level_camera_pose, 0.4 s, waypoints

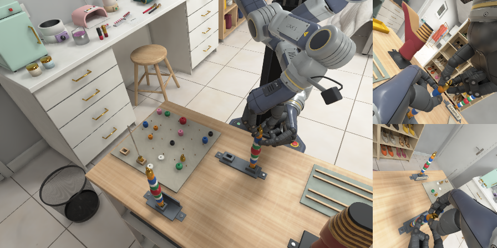R 148 459 419, 0 100 0, -100 0 -2, 9, tips 15 34 124, 25 57 126, 6 58 125, -10 43 56, -22 42 51. L 152 497 421, -93 18 -32, -33 0 95, 6, tips 16 -33 124, 16 -62 125, 7 -45 63, -10 -43 56, -22 -41 51. Base. Camera 652, -7 71 70, 100 9 0
R537615355500600500400500498009t500500500i500500500m500500500r500500500l500500500 L538624355407518468467500595006t500500500i500500500m500500500r500500500l500500500 B500500500

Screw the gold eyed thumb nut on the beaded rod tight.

R537615355500600500400500499017t500495500i500506500m500505500r500499500l501499500 L538624355407518468468500595000t500485495i502513496r501501500l501501500
